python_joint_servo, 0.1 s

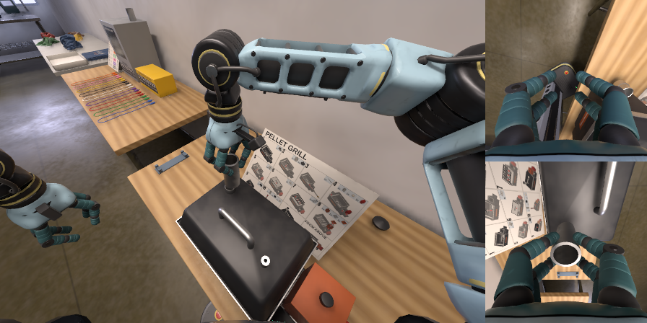R joints 115 11 -93 91 -66 92 124, 403 33 363, 0 -1 -100, -71 71 -1, 17, tips 20 -17 129, 19 17 130, -19 16 130, -19 -17 130. L joints 112 109 -100 136 -87 102 -2, 291 391 266, 0 0 -100, 86 -51 0, 27, tips 18 22 131, 19 -22 131, -19 -22 131, -19 22 131. Torso joints 720. Base. Head 0 47. Camera 132 3 660, 68 0 -73, 0 -100 0
right.servo_j([2.007, 0.197, -1.622, 1.588, -1.145, 1.605, 2.169])
right.gripper.move(0.017)
right.move_thumb(0.020, -0.017, 0.129)
right.move_index(0.019, 0.017, 0.130)
right.move_middle(-0.019, 0.016, 0.130)
right.move_ring(-0.019, -0.017, 0.130)
left.servo_j([1.948, 1.895, -1.742, 2.377, -1.518, 1.787, -0.038])
left.gripper.move(0.027)
left.move_thumb(0.018, 0.022, 0.131)
left.move_index(0.019, -0.022, 0.131)
left.move_middle(-0.019, -0.022, 0.131)
left.move_ring(-0.019, 0.022, 0.131)
torso.move(0.720)
base.move(0.000, 0.000, 0.000)
head.move(0.001, 0.820)

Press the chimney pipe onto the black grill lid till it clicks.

right.servo_j([1.993, 0.180, -1.632, 1.594, -1.164, 1.576, 2.186])
right.gripper.move(0.003)
right.move_thumb(0.018, 0.005, 0.118)
right.move_index(0.022, -0.019, 0.108)
right.move_middle(-0.016, -0.020, 0.107)
right.move_ring(-0.016, 0.019, 0.108)
left.gripper.move(0.028)
